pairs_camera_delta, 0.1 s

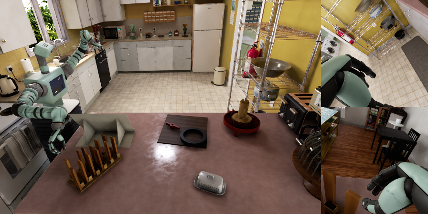R -525 229 1006, 45 87 20, -54 45 -71, 15, tips 14 28 103, 19 55 105, 5 55 105. L -576 -508 1800, 5 87 50, -98 14 -15, 39, tips 13 -4 105, 13 -75 105, 5 -36 62. Base. Camera 879, -5 -87 -50

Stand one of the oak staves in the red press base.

R: position x=+6 y=+14 z=-11 rotation rx=-0.6 ry=+3.4 rz=+1.0 grip=+6 thumb thumb_x=-1 thumb_y=-6 thumb_z=+1 index index_x=+1 index_y=+1 index_z=+1 middle middle_x=+0 middle_y=+1 middle_z=+0 | L: position x=+0 y=+0 z=+0 thumb thumb_x=+0 thumb_y=+0 thumb_z=+0 index index_x=+0 index_y=+0 index_z=+0 middle middle_x=+0 middle_y=+0 middle_z=+0 | base forward=+0 left=+0 turn_left=+0.0
